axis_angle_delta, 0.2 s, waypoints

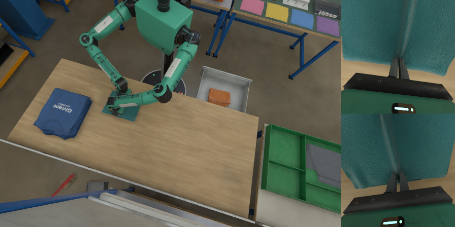R 514 -11 820, 1 0 -100, 35 -94 0, 8. L 661 46 818, 1 -1 -100, -36 93 -1, 4. Base. Camera 881 600 2123, -34 -17 -93, -60 80 8

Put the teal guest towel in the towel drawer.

right position: 0.0 0.0 0.2; rotation: -0.60 0.75 -0.28 0.3; gripper: 0.6
left position: 0.0 0.0 0.1; rotation: 0.52 0.55 0.66 0.1; gripper: 0.0
base: 0.0 0.0 0.0
